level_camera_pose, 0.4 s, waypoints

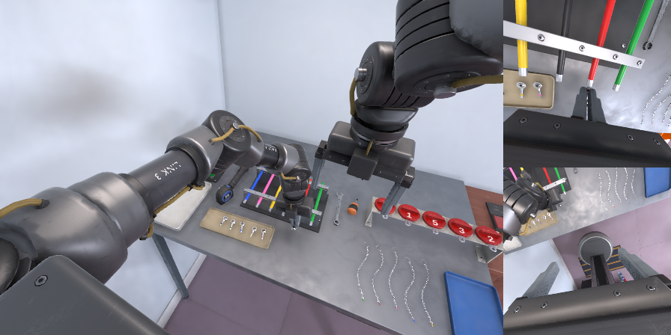R 171 325 286, 0 100 0, 88 0 -48, 110. L 149 711 496, 14 99 -1, 91 -14 -39, 5. Camera 795, 0 68 73, 100 0 0
R543581322500600500588500452110 L537678374514599499591486461005

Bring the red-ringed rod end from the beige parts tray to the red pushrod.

L538678373502600504592500461000
